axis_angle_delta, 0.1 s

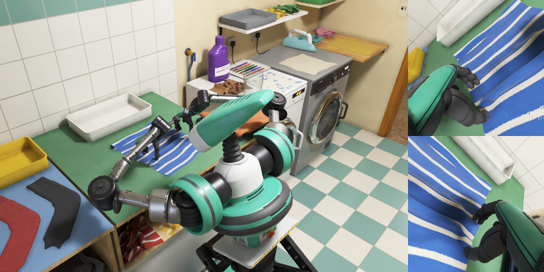R 562 -163 912, -1 0 -100, 99 15 -1, 55, tips 15 11 124, 23 82 125, 7 82 125, -10 40 66, -21 39 60. L 522 69 911, -1 -1 -100, -99 -10 1, 55, tips 15 -12 125, 24 -81 126, 6 -82 125, -10 -40 66, -22 -39 59. Base. Camera -481 728 1791, 60 -58 -55, -70 -72 0

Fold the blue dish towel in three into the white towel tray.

right position: 0.0 0.0 -0.1; rotation: 0.73 -0.68 0.00 0.2; gripper: 5.5; thumb: 0.0 0.0 0.0; index: 0.0 0.0 0.0; middle: -0.1 0.0 0.0; ring: 0.0 0.0 -0.1; little: 0.0 0.0 0.0
left position: -0.1 0.0 -0.1; gripper: 5.5; thumb: 0.0 0.0 0.0; index: 0.0 0.0 0.0; middle: 0.0 0.0 0.0; ring: 0.0 0.0 0.0; little: 0.0 0.0 0.0
base: 0.0 0.0 0.0
